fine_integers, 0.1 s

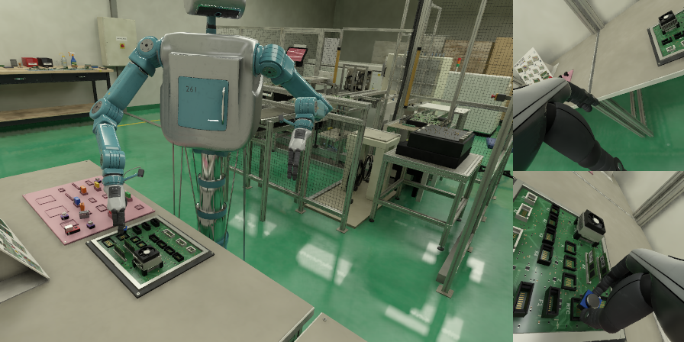R 482 -139 40, 3 3 -100, 88 48 4, 11, tips 16 28 125, 15 64 125, 6 45 62. L 256 376 229, 0 0 -100, -100 0 0, 96, tips 15 12 123, 21 -106 124, 4 -106 125. Base. Camera 1259 428 622, -91 -16 -38, -20 98 6
48236,-13881,3999,15989,26953,641,1146,1578,2794,12456,1548,6363,12496,618,4519,6211,25642,37631,22946,22198,-22215,11,9600,1514,1196,12310,2121,-10564,12425,412,-10618,12530,0,0,0

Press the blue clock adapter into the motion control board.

48244,-13889,3999,18147,25509,628,0,1681,4113,12144,1725,5150,12114,614,4526,6210,25646,37640,22935,22198,-22218,13,9600,1514,1196,12310,2121,-10564,12425,412,-10618,12530,-2,0,0
